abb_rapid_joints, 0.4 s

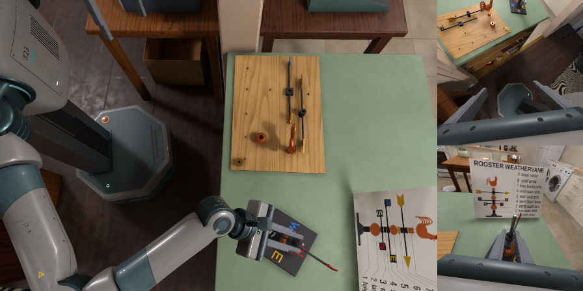R joints 72 74 -75 102 -142 61 66, 719 -605 1000, 71 -34 -61, -43 -90 0, 22. L joints 126 43 -96 143 -67 56 61, 358 58 1130, 7 -43 -90, -64 -71 29, 128. Torso joints 690. Base. Camera 571 -558 1780, -1 30 -95, 99 -15 -6
T_ROB_R: MoveAbsJ [72.4,73.5,-74.8,101.6,-141.6,60.9,65.6], vmax, fine, tool0;
T_ROB_R: g_MoveTo 22.2;
T_ROB_L: MoveAbsJ [125.9,42.7,-96.2,143.0,-67.4,56.2,60.5], vmax, fine, tool0;
T_ROB_L: g_MoveTo 128.0;
Set_torso [690.4];
Set_base [0.0,0.0,0.0];

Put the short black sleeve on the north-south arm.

T_ROB_R: MoveAbsJ [71.7,73.2,-78.5,100.7,-144.4,57.9,69.0], vmax, fine, tool0;
T_ROB_R: g_MoveTo 0.0;
T_ROB_L: MoveAbsJ [126.0,42.7,-96.1,142.9,-67.3,56.2,60.5], vmax, fine, tool0;
